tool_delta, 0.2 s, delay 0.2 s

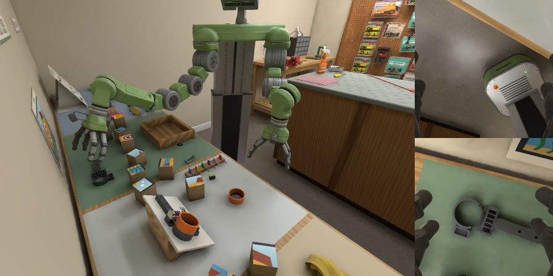R -451 425 630, -30 86 -40, -80 0 60, 104, tips 18 -60 147, 18 60 147, -18 60 147, -18 -60 147. L 245 478 662, -8 100 -3, -90 -6 44, 126, tips 18 74 147, 18 -74 147, -18 -74 147, -18 74 147. Base. Camera 1430, 0 50 87, 100 0 0

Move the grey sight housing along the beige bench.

R477488555501500499501t500500500i500500500m500500500r500500500 L500500500500500500500 B500500500
